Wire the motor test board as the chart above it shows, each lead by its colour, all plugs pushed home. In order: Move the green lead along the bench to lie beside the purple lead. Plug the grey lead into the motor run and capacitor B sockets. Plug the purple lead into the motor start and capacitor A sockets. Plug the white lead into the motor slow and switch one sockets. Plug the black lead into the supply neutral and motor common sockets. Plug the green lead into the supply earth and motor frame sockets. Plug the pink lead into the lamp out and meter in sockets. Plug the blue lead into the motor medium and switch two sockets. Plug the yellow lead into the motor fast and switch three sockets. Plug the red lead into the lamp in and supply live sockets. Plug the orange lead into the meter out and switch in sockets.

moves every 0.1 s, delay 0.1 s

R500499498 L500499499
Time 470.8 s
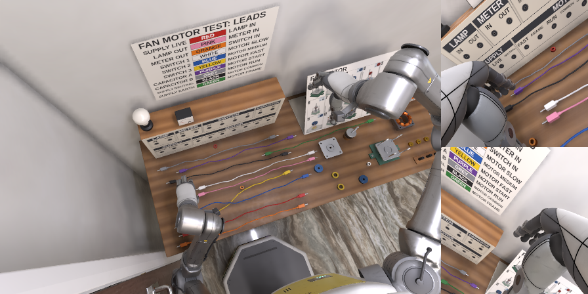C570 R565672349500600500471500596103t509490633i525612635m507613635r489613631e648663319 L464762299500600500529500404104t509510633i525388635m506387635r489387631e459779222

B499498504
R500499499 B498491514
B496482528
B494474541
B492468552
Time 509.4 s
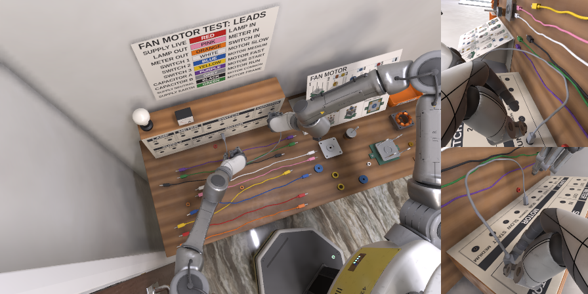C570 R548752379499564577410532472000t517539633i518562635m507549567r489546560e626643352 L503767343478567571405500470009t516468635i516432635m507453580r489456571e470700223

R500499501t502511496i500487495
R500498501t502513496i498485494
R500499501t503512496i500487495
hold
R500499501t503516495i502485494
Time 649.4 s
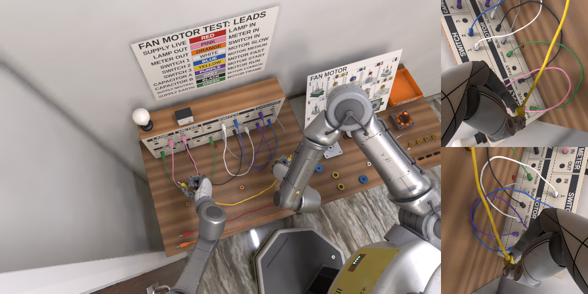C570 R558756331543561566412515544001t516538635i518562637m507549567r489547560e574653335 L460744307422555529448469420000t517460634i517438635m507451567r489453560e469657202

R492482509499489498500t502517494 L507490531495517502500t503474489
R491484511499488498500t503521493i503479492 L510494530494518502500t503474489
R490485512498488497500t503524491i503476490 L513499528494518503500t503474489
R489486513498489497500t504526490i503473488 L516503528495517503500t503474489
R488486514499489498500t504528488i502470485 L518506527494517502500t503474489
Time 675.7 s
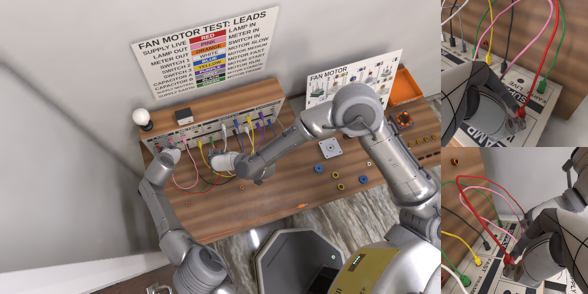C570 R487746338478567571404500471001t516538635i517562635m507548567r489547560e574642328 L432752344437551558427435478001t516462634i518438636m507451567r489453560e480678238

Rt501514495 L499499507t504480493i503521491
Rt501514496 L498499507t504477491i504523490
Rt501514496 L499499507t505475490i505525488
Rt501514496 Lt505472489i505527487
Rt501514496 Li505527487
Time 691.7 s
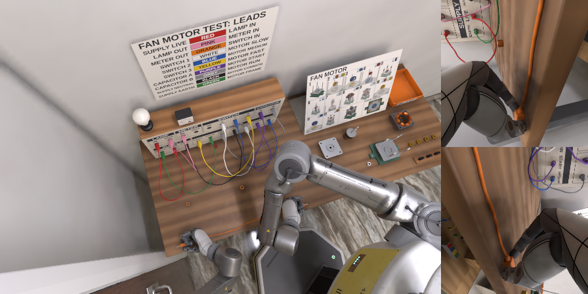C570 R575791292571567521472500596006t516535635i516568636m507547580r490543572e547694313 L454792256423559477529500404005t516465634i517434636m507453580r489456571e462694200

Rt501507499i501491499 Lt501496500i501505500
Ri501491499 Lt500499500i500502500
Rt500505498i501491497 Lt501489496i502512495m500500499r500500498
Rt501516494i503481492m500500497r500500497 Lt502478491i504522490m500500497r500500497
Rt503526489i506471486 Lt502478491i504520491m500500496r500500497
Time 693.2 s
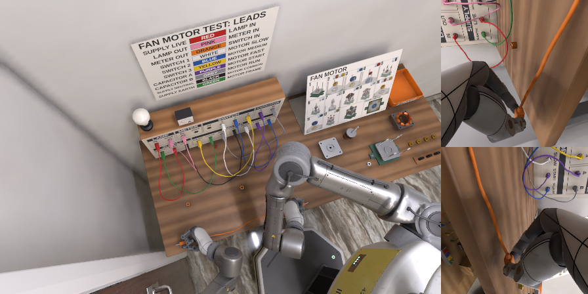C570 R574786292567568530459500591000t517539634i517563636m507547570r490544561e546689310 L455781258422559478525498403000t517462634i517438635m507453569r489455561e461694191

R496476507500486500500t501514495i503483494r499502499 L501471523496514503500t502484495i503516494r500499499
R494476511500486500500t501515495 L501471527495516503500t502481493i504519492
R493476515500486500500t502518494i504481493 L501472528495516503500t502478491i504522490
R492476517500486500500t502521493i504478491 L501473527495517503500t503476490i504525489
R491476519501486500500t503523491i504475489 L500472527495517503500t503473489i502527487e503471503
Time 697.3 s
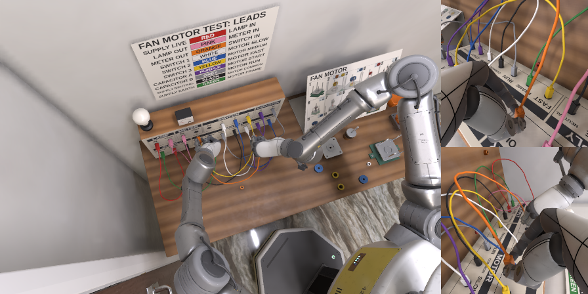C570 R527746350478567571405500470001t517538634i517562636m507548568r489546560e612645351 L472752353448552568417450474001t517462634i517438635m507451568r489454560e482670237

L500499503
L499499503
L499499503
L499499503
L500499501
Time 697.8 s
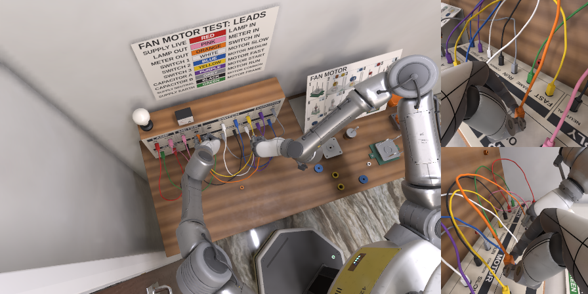C570 R527746350478567571405500470001t517538634i517562636m507548568r489546560e612645351 L471752355448552568417450474001t517462634i517438635m507451568r489454560e483671239

hold
hold
hold
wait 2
L499499503
L498499506
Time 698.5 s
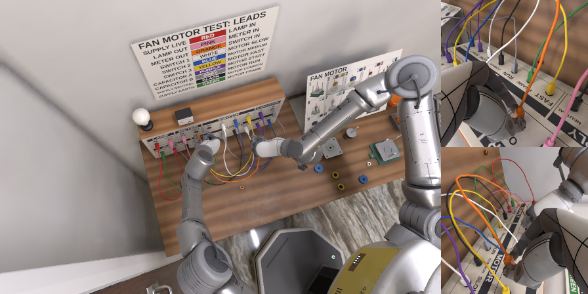C570 R527746350478567571405500470001t517538634i517562636m507548568r489546560e612645351 L471752356448552568417450474001t517462634i517438635m507451568r489454560e483671240

L498499507t501486495i502515494
L498499507t502483494i503517493
L498499507t502481493i504520492
L497499507t502478492i504521491
L498500505t503475490i504524489
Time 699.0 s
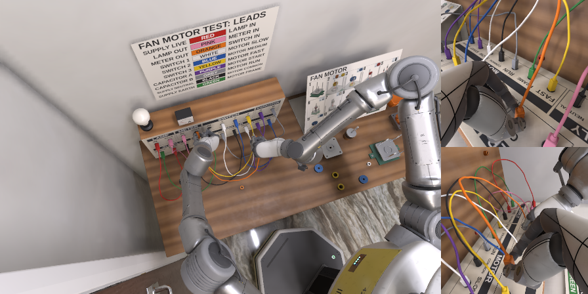C570 R527746350478567571405500470001t517538634i517562636m507548568r489546560e612645351 L470752358448552568417451474001t517461633i519438635m507451568r489454560e485673242

Lt503474490i502525488
Lt503474489
Lt504474490
Lt503477491i504522490
Lt501489497i502510497
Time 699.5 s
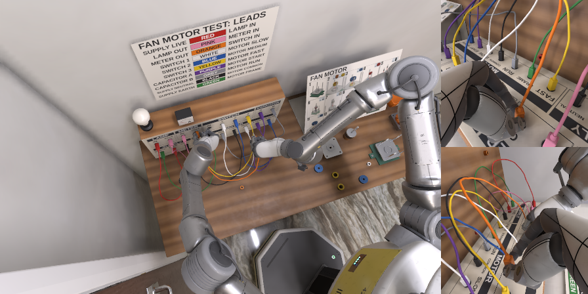C570 R527746350478567571405500470001t517538634i517562636m507548568r489546560e612645351 L470752359448552568417450474000t517462634i517439635m507451568r489454560e485673243

L500499502t500501500i499500500
L500499500i498500500
L500499499i499499500
L503498495499500500500t500500499
L505496492t500501500i500498500
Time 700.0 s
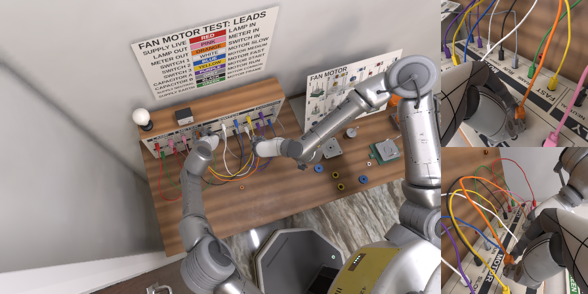C570 R527746350478567571405500470001t517538634i517562636m507548568r489546560e612645352 L470752359448552568417450474004t516464634i517437635m507451568r489454560e485673243

L505493486t500502499i500497499
R500499498e500506503 L505491480t500502500
R493499497e498510505 L497491475r500500501
R486499496e490509502 L487492470499499499500m500500502r500501502
R475500494 L475493467498499499500i499499501m500502504r500501506
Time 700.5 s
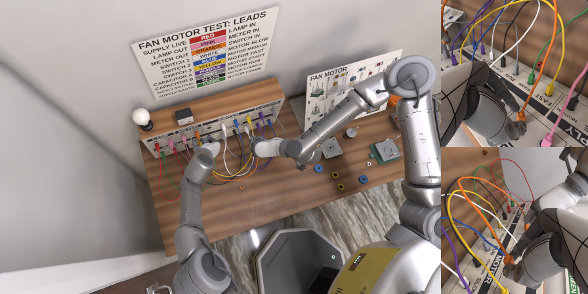C570 R525746350478567571405500470001t517538634i517562636m507548568r489546560e612647353 L470749349448552567417450475008t516467634i517434634m507451568r489454560e482667236

R464499492 L466495466497499499500i499498501m499502508r500503507
R456499491t503515495 L460495465497498499500m499501504r500502507
R453500490t503518494i503482493 L460495465497498499500m500500502r500501505
R454500491t504521492i504479491 L463495468497499499500t500501501m500500502r500500503
R456500494500500501500t504524491i504476490 L467495471498499499500r500500502
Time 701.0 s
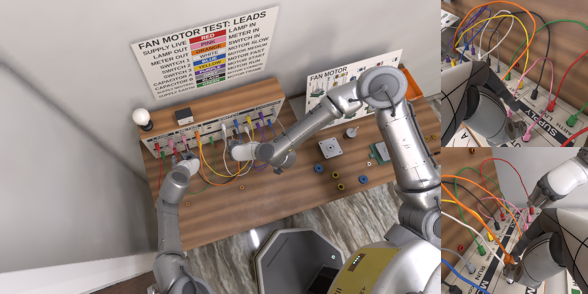C570 R503746347478567571404500471000t517539634i517562636m507548568r489546560e595649347 L450746332447556563417450475009t516467634i516432635m507453574r489457570e474663222

R463503501t505526489i505474488 L475496478498498500500m500500502
R470506509t505529488i503471486 L484498485m500500502
R480508517t505529487i502470485 L492498493m500500502
R489509521t505529487 L499499498499500500500m500500502
R495507519i505471486 Lm500500502
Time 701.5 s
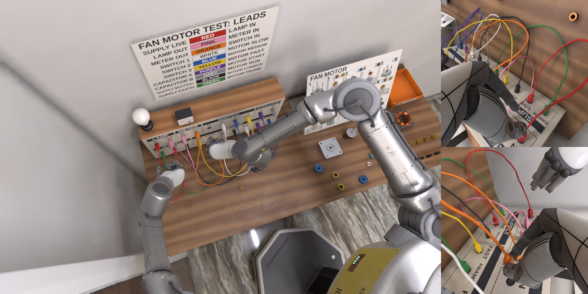C570 R485750351479567571404500471000t517539634i518562636m507548568r489546560e581654342 L439745323446558561417450475009t515468635i516432635m507454578r489457571e471663215

R498504513t505528488i505472487 Lm500500502
R500502507t504520493i503479492
Rt504513496i502486495
Rt504513496
R501499499t504514496 L501499499
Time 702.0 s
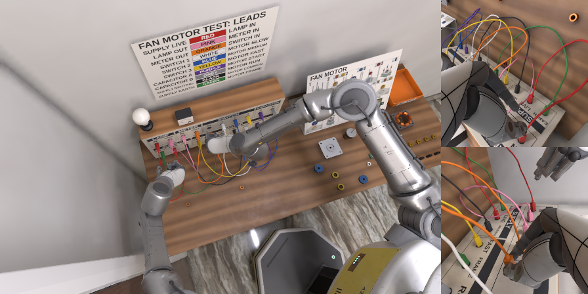C570 R484752356478567571404500471000t517539634i517562636m507548568r489546560e581657343 L440745323446558561417450475009t515468635i516432635m507454580r489457571e472662215

Rt504514495
hold
hold
R502499500 L502499500
Rt504514496
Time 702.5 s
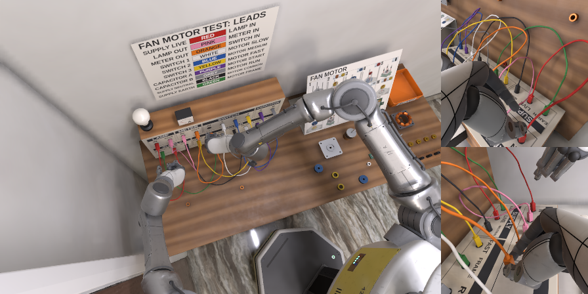C570 R484752356478567571404500471001t517539634i517562636m507548568r489546560e581657343 L439745323446558561417450475009t515468635i516432635m507454580r489457571e471662215

R502499500t504514496 L502499500
Rt504514496
Rt504514495
Rt504514495
R500499501t504514495
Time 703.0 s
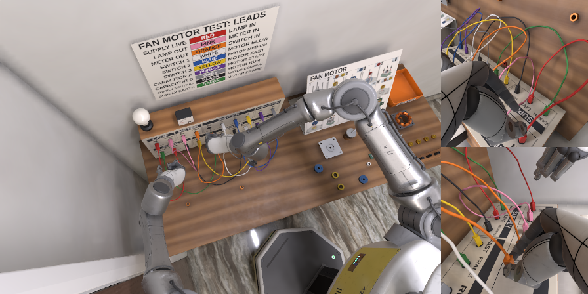C570 R484752356478567571404500471001t517539634i517562636m507548568r489546560e581657343 L440745323446558561417450475009t515468635i516432635m507454580r489457571e472662215

R499499503t504514495
R499499504t504514495
R500499504t504514496
R500499504t504514496
R500499504t504514496
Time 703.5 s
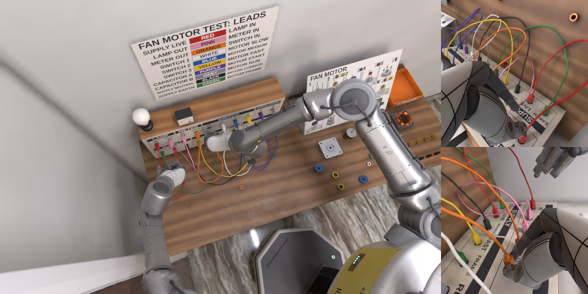C570 R483752358478567571404500471001t517538634i517562636m507548568r489546560e581657343 L440745323446558561417450475009t515468635i516432635m507454580r489457571e472662215

Rt504514495
R501499501t504514495
Rt504514495
Rt504514496
R501499501t504514496i502486495
R500499504t504515495i502485494
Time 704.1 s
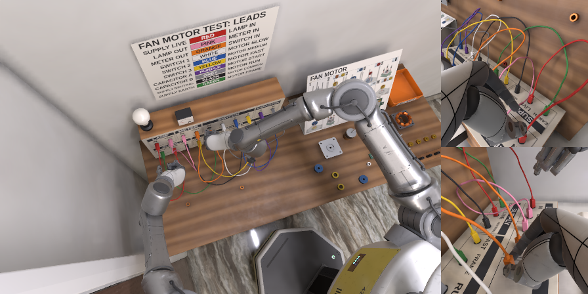C570 R483752359478567571404500470001t517538634i517562636m507548568r489546560e581657343 L440745323446558561417450475009t515468635i516432635m507454580r489457571e472662215

R499499507t505518493i503482493
R499499509t505521492i504480492
R498500509t505523491i504477490
R498500509t505525490i504474489
R499500509t506527488i502471486
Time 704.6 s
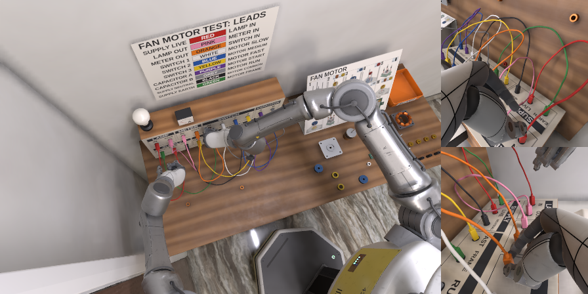C570 R482751362478567571404500470000t517540634i524562636m507548568r489546560e581658343 L440745323446558561417450475009t515468635i516432635m507454580r489457571e472662215

R499501507t506527489i499471486
Rt506527489i503471486
Rt507528488i505473487
hold
hold
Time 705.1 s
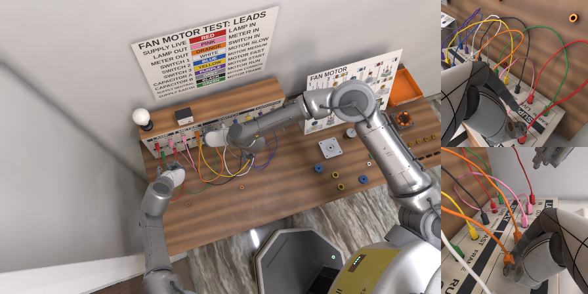C570 R482751363478567571405500470000t517539634i517561636m507548568r489546560e581658343 L440745323446558561417450475009t515468635i516432635m507454580r489457571e472663215

hold
hold
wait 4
R501500504t505520493i503481493
R501500503t502506498i501494498
R501499502t500499500i500501500
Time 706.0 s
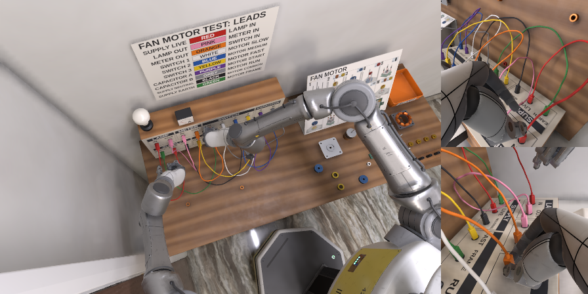C570 R482751362478567571405500470000t517539634i517562636m507548568r489546560e581658343 L440745323446558561417450475009t515468635i516432635m507454580r489457571e472663215

R501499501
R502498498500500500500t500499500
R504496493i500500499
R506492487t500497500i500502500 L502498499
R508490482t499495500i499506500m500500502r500499504
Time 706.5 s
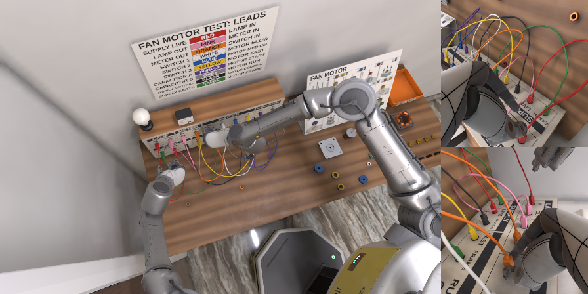C570 R482751362478567571405500470003t516536634i517564636m507548568r489546560e581657343 L440746324446558561417450475009t515468635i516432635m507454580r489457571e472662215

R512488475t499497500i499505500m500499508r501497507
R515487468m500500506r501497507
R519487463i500500499m500500503r500499506
R521487461i500499500m499498504r500500504e500485491
R521489464m499498505r500500503
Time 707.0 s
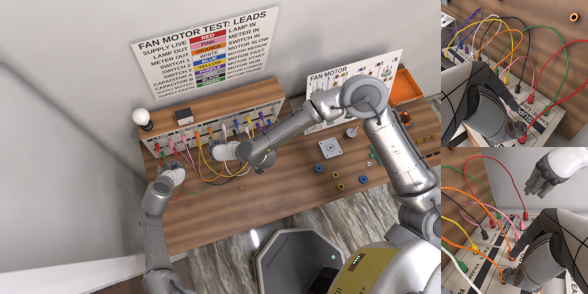C570 R489744345477567571405499470009t516533634i516569635m507548574r489543569e584650342 L440745323446558561417450475009t515468635i516432635m507454580r489457571e472662215

R519491468
R514493477
R509496485m500501502
R505498493
hold
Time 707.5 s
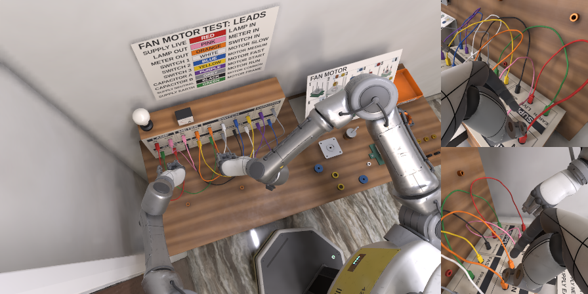C570 R496741332478567571405499470008t516533634i516569636m507546579r489543571e584645338 L440745323446558561417450475009t515468635i516432635m507454580r489457571e472662215

Rm500501501
hold
hold
hold
hold
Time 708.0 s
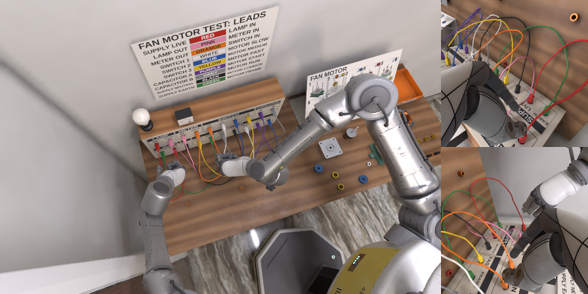C570 R497740332478567571404500470009t516533634i516569636m507547580r489543571e584644338 L440745323446558561417450475009t515468635i516432635m507454580r489457571e472662215

hold
hold
hold
hold
hold
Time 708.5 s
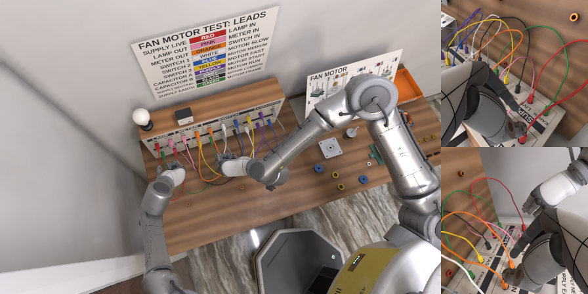C570 R497740332478567571404500470009t516533634i516569636m507547580r489543571e584644338 L440745323446558561417450475009t515468635i516432635m507454580r489457571e472662215

done
